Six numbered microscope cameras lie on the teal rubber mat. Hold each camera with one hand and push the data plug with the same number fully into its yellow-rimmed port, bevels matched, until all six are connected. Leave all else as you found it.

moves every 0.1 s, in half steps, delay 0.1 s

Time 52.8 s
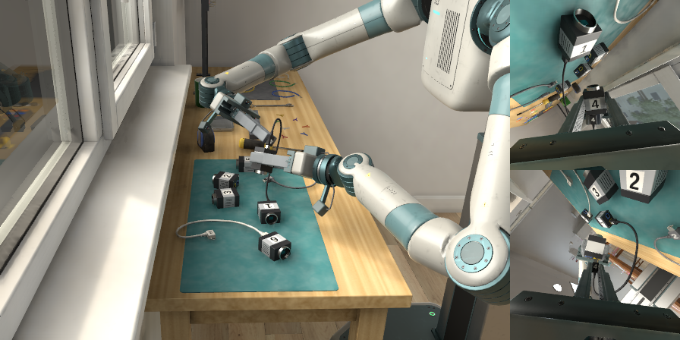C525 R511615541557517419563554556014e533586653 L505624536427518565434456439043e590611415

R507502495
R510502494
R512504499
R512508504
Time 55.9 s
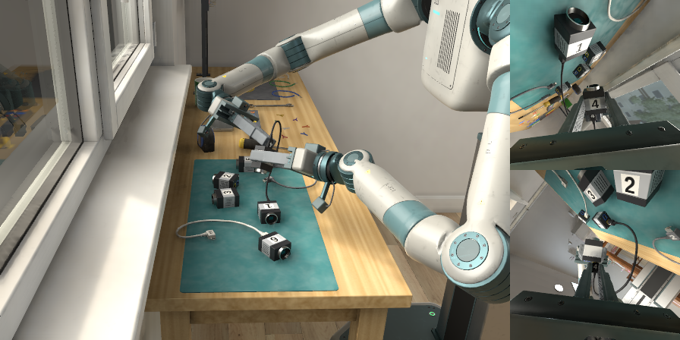C525 R511616540558517421564550558014e532586651 L505624536426519565436451441043e589610414

R504496502
hold
R502496501500500500500
hold
hold
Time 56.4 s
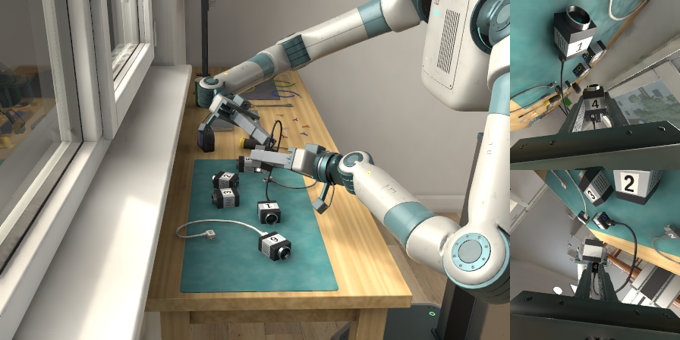C525 R511616540558519421564549559014e532585652 L505624536427518566435451441043e589611414

R502496501500500500514
L503498499
hold
R501498503 L504496502
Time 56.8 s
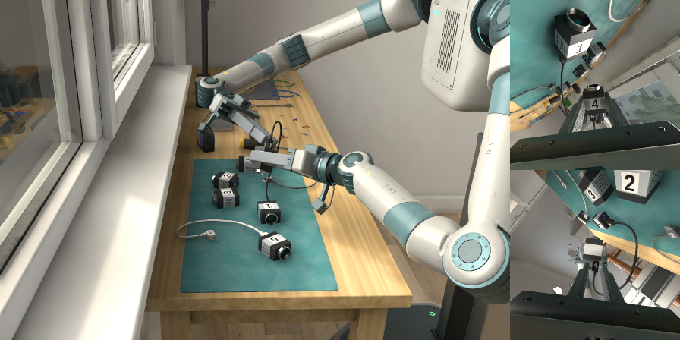C525 R511616540558519421564549559028e532585652 L505624536427519565435451441043e589611414

R497494510 L501502498
R494484520 L499508493498500499500
R488472536498500504500 L502516488496500495500
R484464548497500510508 L507520483490500488500
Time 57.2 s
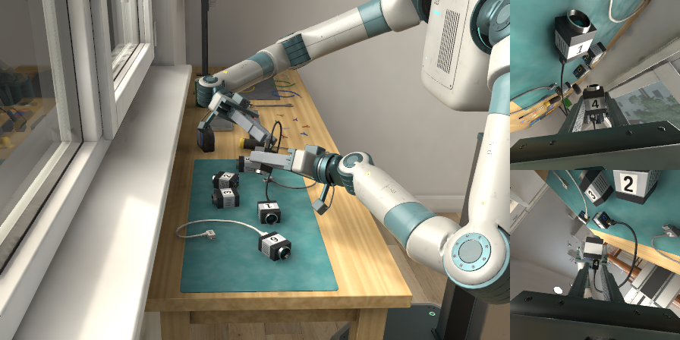C525 R510615542558519421564549559028e532585653 L505625535427519565435451441043e589611414

R480472542490498531500e501472528 L516524474482498475500
R481486524482494556515e503476524 L527528466470498462500
R480504503474488584500 L535532459461498450500
R481516488470482604509 L543538452455500445500
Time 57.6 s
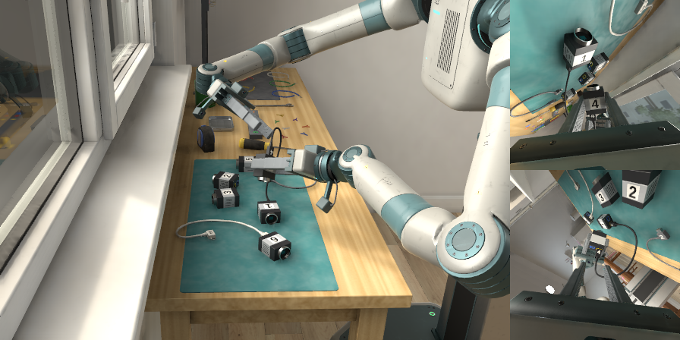C525 R507611547555525420554562556045e533581657 L506628531429534562430454445043e585605411

R481524481471476616500 L549538449452500441500e389396487
R480528478473470621508 L551538445451500438500
R480528478476464623500 L554534445449500437500
R478528477479460622500 L555532443449500437500
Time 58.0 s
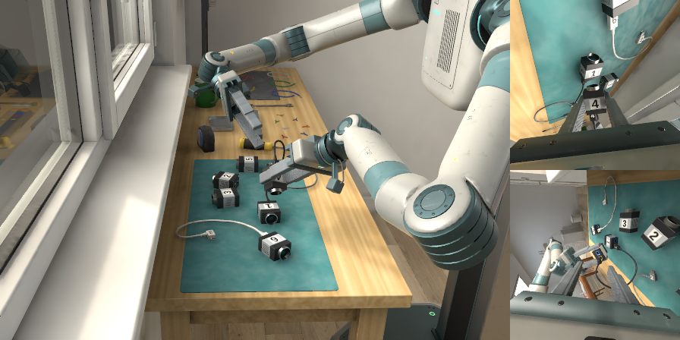C525 R504615545545543421501587549062e533580659 L513634524444566549418465454043e570590408

R478528477484454620500 L557528442448498439500
R478528477487448620500 L557526442448498439500
R478526477493442616500 L557524442448498439500
R477526479499438614500 L555522443450498440500
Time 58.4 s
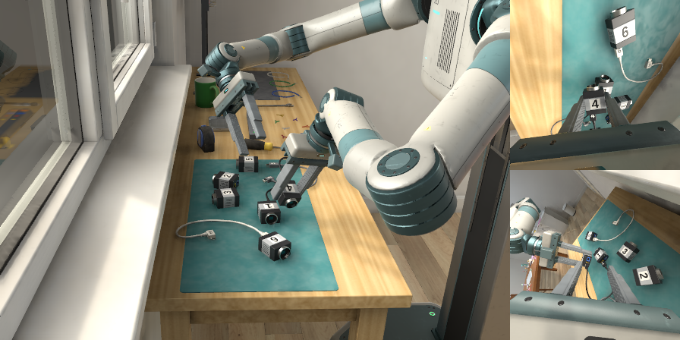C525 R501620541530561426439571534062e533580659 L520639515468591528410480461043e556579412

R478526482504434613500 L549526449454498446500
R478526482508430610500 L541532456461498455500
R478524482514426607500e472474472 L529542470472498467500
R477524479519422602500e467470464 L520548483
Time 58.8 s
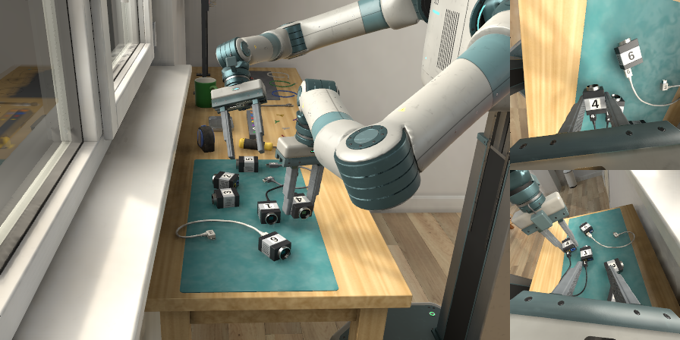C525 R497624539513575435403522506062e530578656 L527644507494600505407497463043e545575419

R476522481526418597500 L511544492
R478522482530416593500 L506536497496500498518
R478520482537412589500 L503522499
R479522484540412587500 L503512499
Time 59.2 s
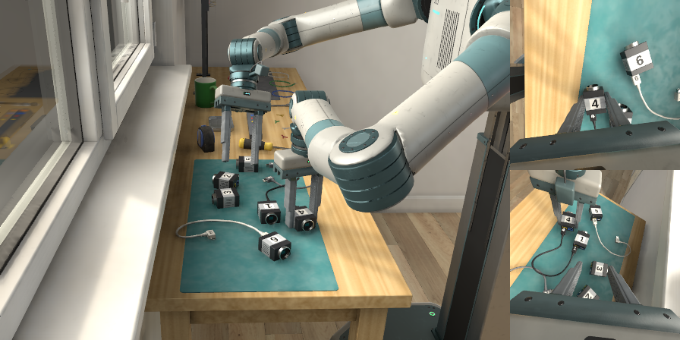C525 R493628536496586448410474464062e525573651 L529651506500600500407500463060e544577423

R477522483546408580500
R477520483550408576500
R477518483556406570500
R479518484562406566500
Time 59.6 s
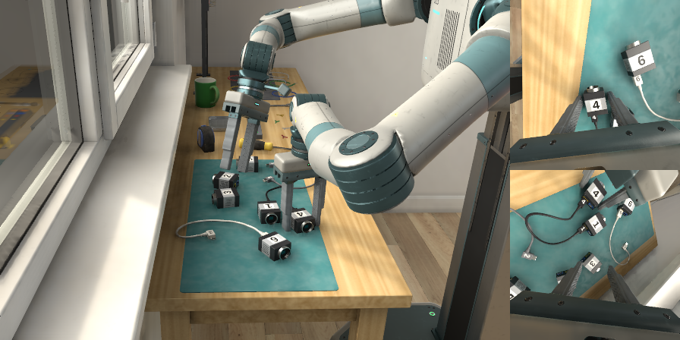C525 R490632533480591464454458422062e519567642 L529652506500600500407500463061e544578423

R481518485565408561500
R480516487566412555500
R483512489557428541500
R488506494545446530500
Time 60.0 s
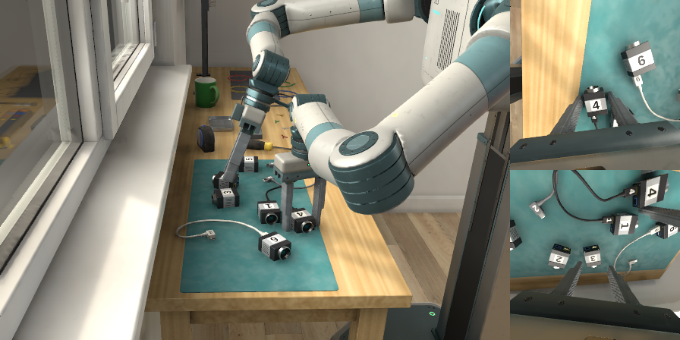C525 R486635531464591481508483402062e512559629 L529652506500600500407500463061e544578423

R493502496527468517500
hold
R499500502505494503500
hold
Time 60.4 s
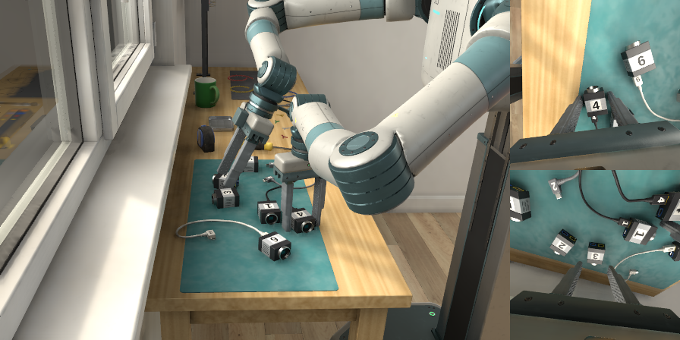C525 R485636530458590488527499404062e510554620 L529652506500600500407500463061e544578423

hold
R502498501
L502496501
R504500502 L502486501
R504504502 L502472501
R504512502 L499446502
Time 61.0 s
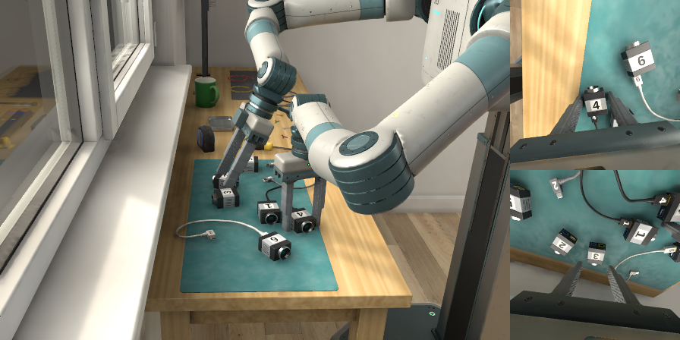C525 R485636530458590488527500404062e510554620 L529651506500600500407500463061e544578423

R504518502 L491426500502498501492
R502518501 L467424494506498501500
R502516501 L433432485512498504491
L393454476517498507500e510452464
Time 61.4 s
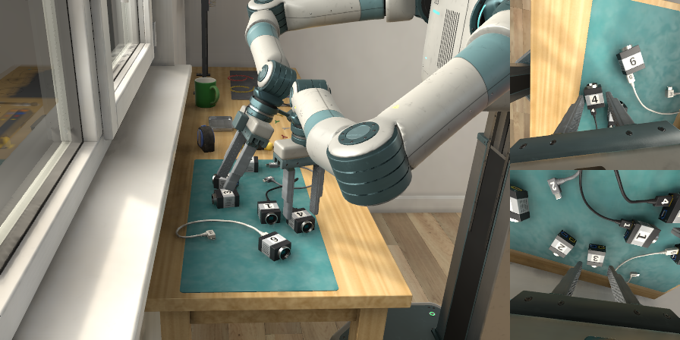C525 R485638530458590488527500404062e510555620 L528643505499600501407500462053e543573422

L359468467522498509492e518462462
L335480461526496511500e517470468
L325482458527496514492
L328486457527496514500
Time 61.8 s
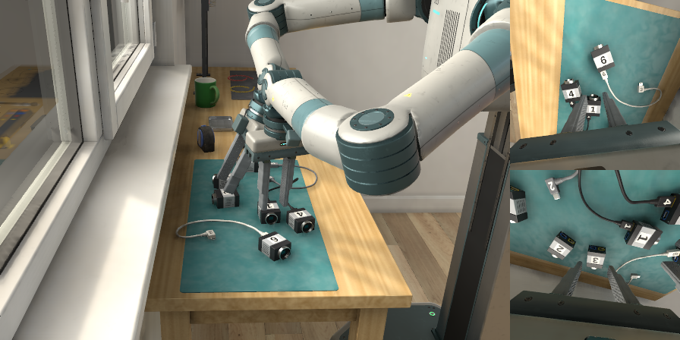C525 R485640530458590488527500404062e510556619 L509637501497599511408501461037e545567416

L341490462525496513500
L376500469519496512500
L415510481513496509500
L454516489
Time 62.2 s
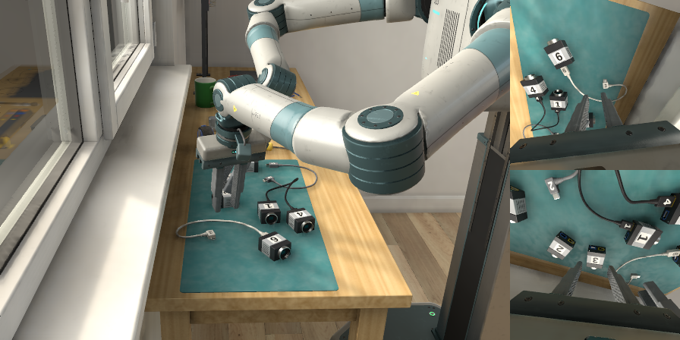C525 R485640530458590488527500404062e510556619 L485636496491597524409501459029e546566415

L479516496
L493512501
L499506502
hold
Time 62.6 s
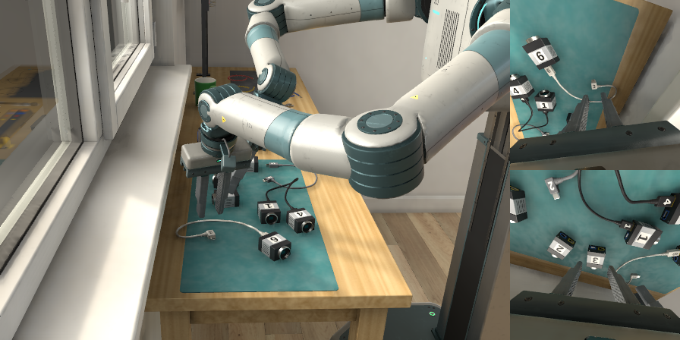C525 R485640530458590488527500404062e510556619 L479638494489596527409501458029e546567415

hold
hold
R504508502 L504508502500504500500
R503520504 L504520502500506500500
R503538504 L504536502500508500500
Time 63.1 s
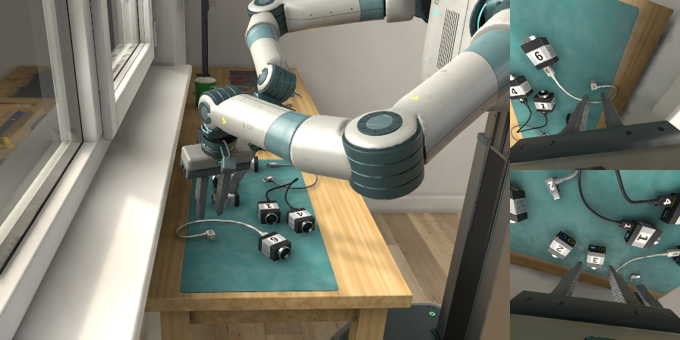C525 R485640530458590488527500404062e510556619 L479639494488596527409500459029e546568415

R503548504 L504546502
R504550502 L504548502
R504544502 L504542502
R502532501 L504532502500502500500
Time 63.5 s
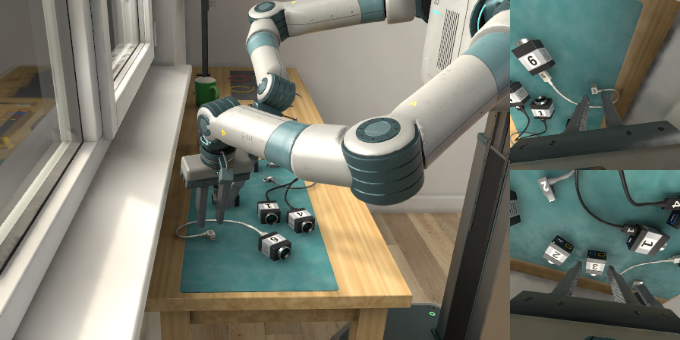C525 R485646530458590488527500404062e511560619 L479645494489596527408500462029e546571416

R504522502 L504520502
L501510503
hold
hold
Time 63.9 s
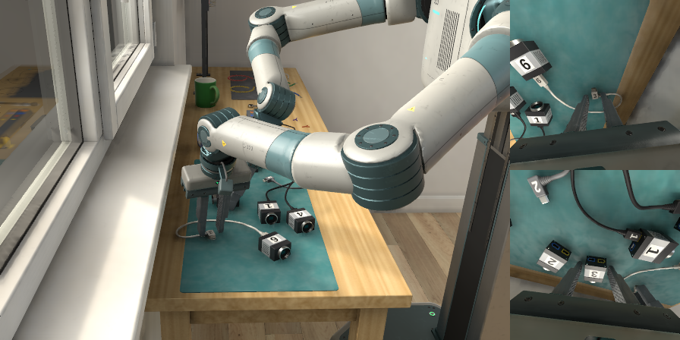C525 R485651530458590488527500404062e512563619 L479649494490596527407501462029e547573417

R502500501500500500460 L502498501499500502470
R502500501500500500460
R501500503500500500460 L502498501
R502500501500500500490
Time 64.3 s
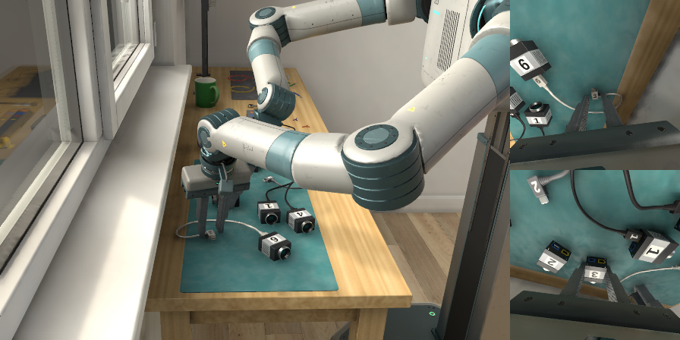C525 R485651530458590488527500404044e512563619 L479649494489596527407500463029e547573417

R502500501500500500490
R502500501500500500490
hold
hold
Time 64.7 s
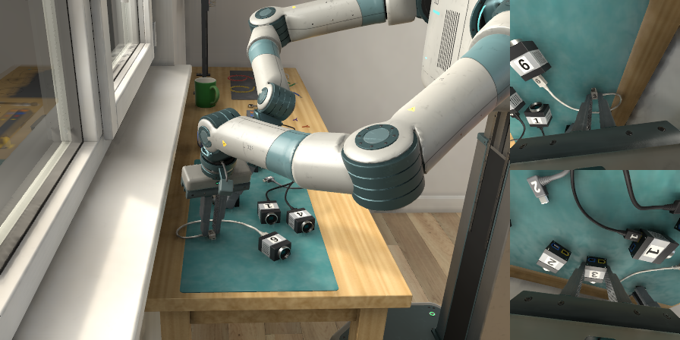C525 R485651530458590488527500404044e512563619 L479649494489596527407500463014e547573417

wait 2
R502486501 L502490501
R502470501 L501478503
R502448501497502501500 L503458504504500500500
R502432496492506498500 L503442508511502501500
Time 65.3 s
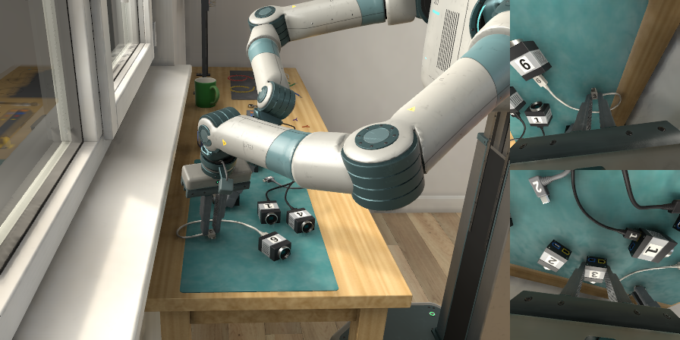C525 R485649530458590488527500404044e511563619 L479648494489596527407500463014e547573417

R506438489474516493500 L507434517526504502500
R507452479457526487500 L509432525540506505500e535496464
R509470471440538477500 L512432533555506506500
R510482464429546472500e535566579 L514426539568508508500
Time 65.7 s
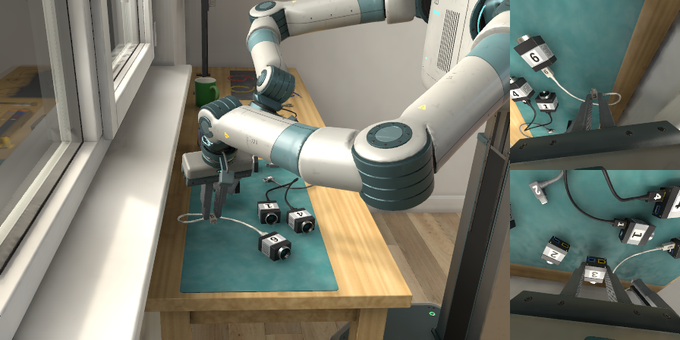C525 R485640528460589480519487403044e511560623 L480639496489591539407504465014e549571413

R511486461424550465500e543578581 L514424541574508509500
R511488461423550457500 L513418540576508510500
R511486461422548450500 L512416538578508511500
R509486462424546447500 L510414537578508511500
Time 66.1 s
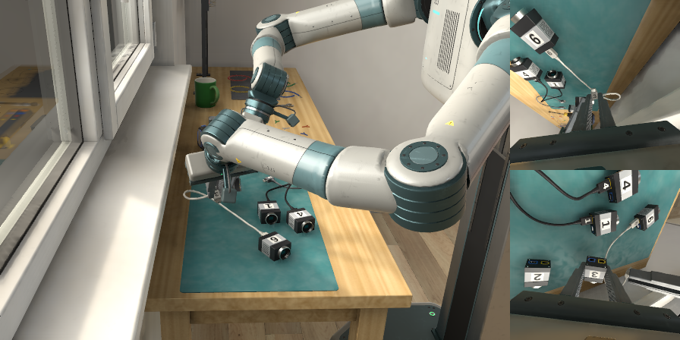C525 R487639522468584456489450414044e517570634 L482628503488571570405512472014e559575407

R511486463427544441500 L513414536578506511500
R511486461430542436500 L514414534577506513500
R512484464432538431500 L514418530575506512500
R513482462434534427500 L514426525569506511500e529584540
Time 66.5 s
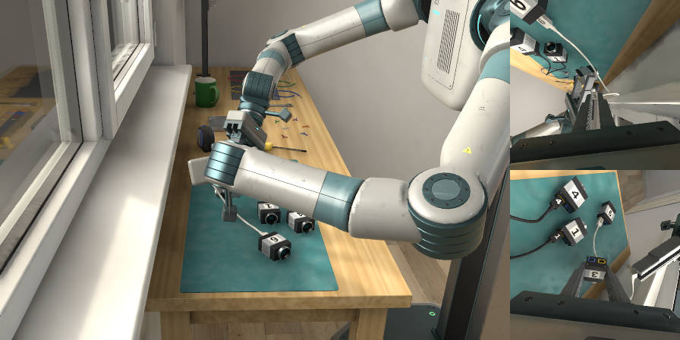C525 R489637515479570432453432444044e525582642 L484615508488538592403516481014e567585406

R511482465436530424500 L512448515554504508500
R511482465440526421500 L512474506537502506500
R510480467444522417500 L511494501522502505500
R510478467446518413500 L510506498
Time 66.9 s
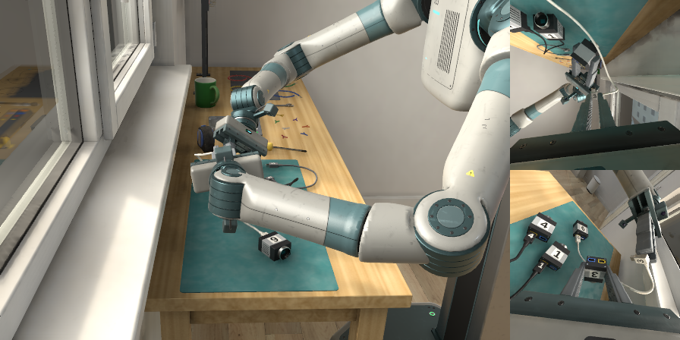C525 R490635510492551414421445475044e531591644 L485608510489511599402517487014e571596411

R513478466450512411500
R512478468451506409500 L504504500
R513474471456500412500
R510472476459498418500
